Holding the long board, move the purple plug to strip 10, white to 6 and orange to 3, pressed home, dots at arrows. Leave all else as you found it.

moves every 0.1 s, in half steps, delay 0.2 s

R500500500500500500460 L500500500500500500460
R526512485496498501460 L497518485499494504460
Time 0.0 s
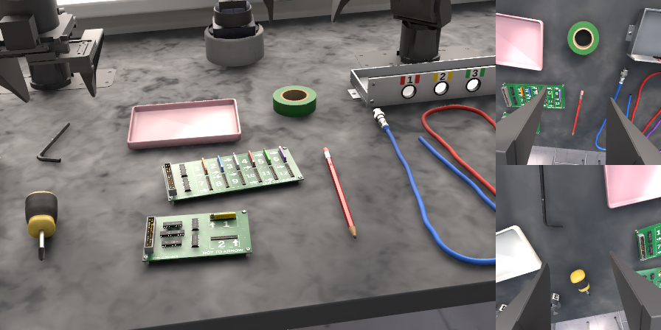C533 R441580411501600502600499507075 L516568433500600502600500504075

R568528462490496500460 L492544463500486510460
R609544445485494501471 L490568442499478514464
R641558429482490500500 L492586426500472518500
R646562424478490499500 L490590424498472518500
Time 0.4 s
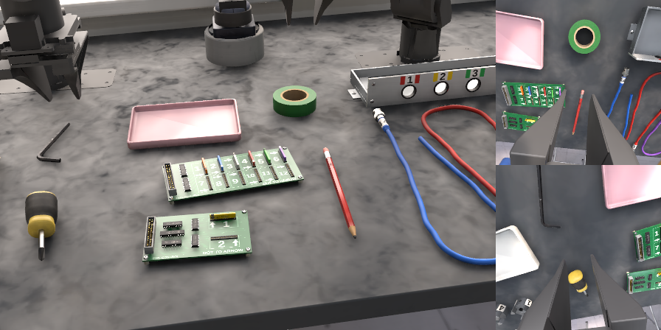C533 R444581411501600501600499509021 L516569432498600501600502506020

R633556430476490497500 L489586430498476518500
R608550438478494497500 L488580442496480518500
R585546450480496498500 L489574457496484516500
R563542457484498500500 L493568468499486512500
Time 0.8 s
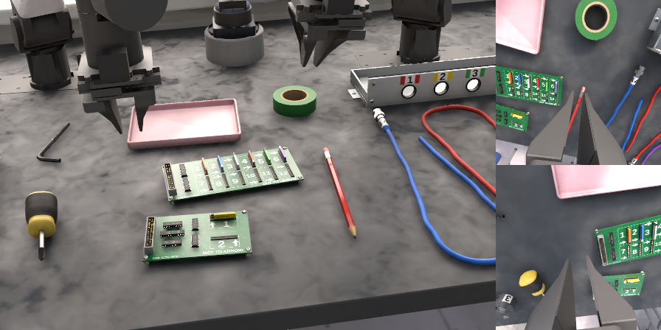C533 R464589404501600496598500518020 L517580423493600501598507517013

R547538465487498501500 L495564478
R530526476491500502500 L497544487
R515510489496500499500 L498520491499498504500
R505498495 L499504496498500502500
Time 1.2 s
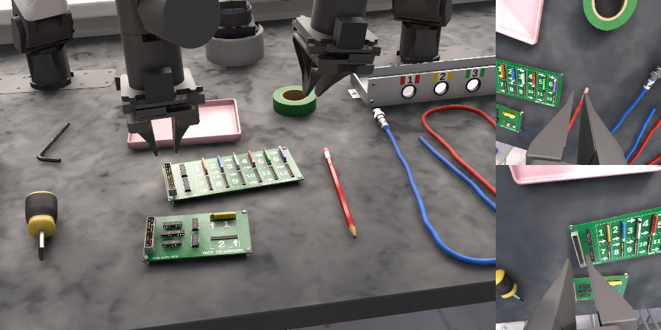C533 R472595400502600491598500521020 L517588420489599499597511522013

R502494498 L498498498
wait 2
R497516497502498500500
R491534494506496501500
R491546494508496502500
R493552496508496500500
R494556501510498500500
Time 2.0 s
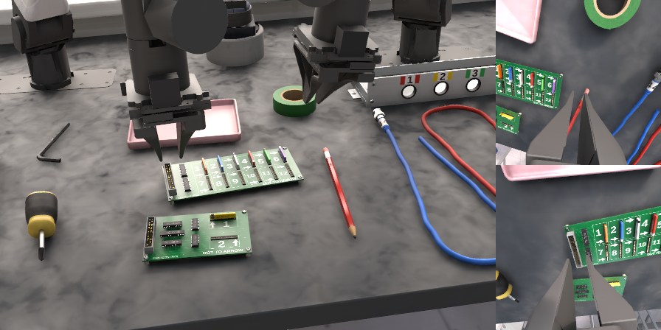C533 R473596400502600490598500521020 L517589419488599499597512522013

R495550503511498498500
R497542503
R500534502
R500518500502498498500
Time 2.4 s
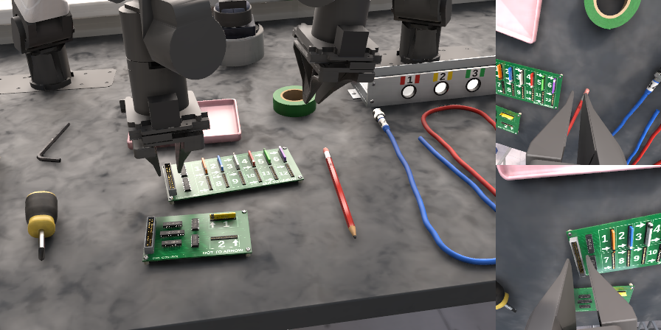C533 R472601399502600493598500522020 L517589419488599499597512522013

R502502498500500500500
R502496498498500500500
R502496498
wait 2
R501496496498500500487
hold
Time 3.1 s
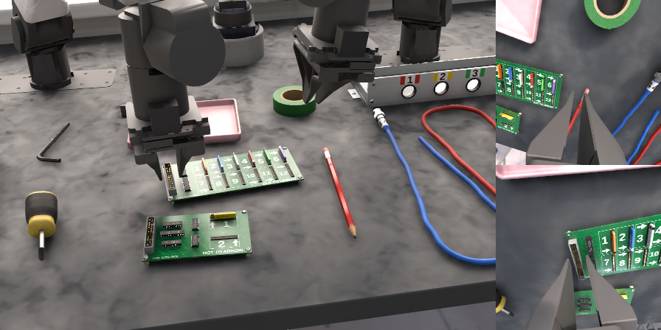C533 R472601399502600493598500522020 L517589419488599499597512522013

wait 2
R502496502498496500497
R504494509496490499500
R502492517494484499500
R499492522494482499500
R496492526496480499500
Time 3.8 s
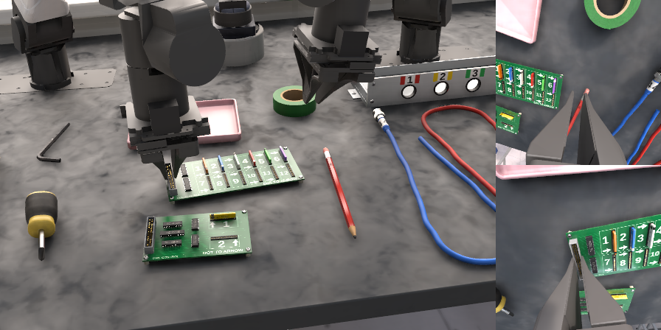C533 R472601399502600493597500522008 L517589419488599499597512522013

R495494523
R495496513498488500500
R494500507500496500500
R495502503502500502511
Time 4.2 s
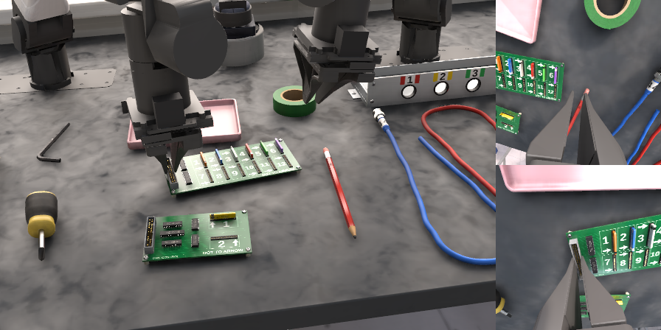C533 R472601403502600493596500528008 L517589419488599499597512522013

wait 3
R495498505504498501500
R492488506510498502500
R496478507513496499500
R507468506514496493500
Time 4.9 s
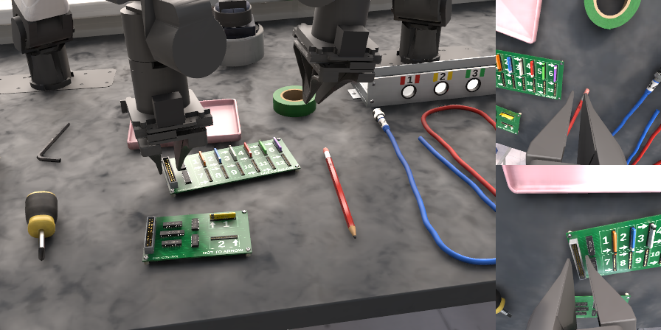C533 R471601403502600493596500528019 L517589419488599499597512522013

R528468502518494475500 L487504505513496499500
R551474503525492452500 L463512520540492497500
R567482511536492430500 L443526526561488495500
R578488518545494412500 L425538522571486494500
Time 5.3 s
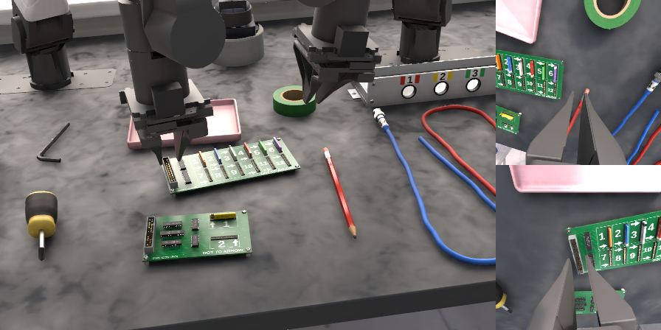C533 R472598403504600496596497529019 L517589419488599499597512522013

R581496514546496404481 L427546524569488493500
R580504508542498405500 L441538524557492494500
R572516508536498412500 L460528515540494495500
R563528510532500421500 L480518508522496493500
